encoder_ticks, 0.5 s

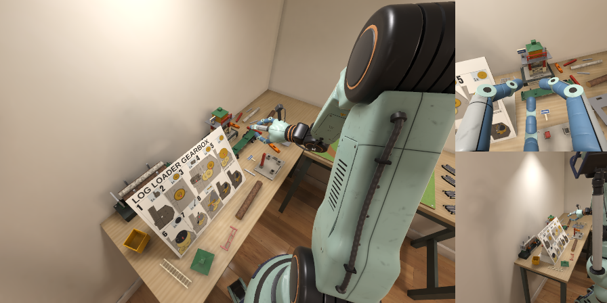R joints 43 19 129 107 59 -22, 475 -188 248, 87 26 -41, -2 -83 -56, 32, tips 0 -24 146, 21 12 146, -21 12 147. Torso joints 289. Base. Camera 41 174 719, 59 -31 -74, -46 -89 0
2539,2260,3518,3265,2718,1800,32,0,-24,146,21,12,146,-21,12,147,289,0,0,2048

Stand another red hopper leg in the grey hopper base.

2487,2235,3364,3001,2706,2280,32,0,-24,146,21,12,147,-21,12,147,289,0,0,2048
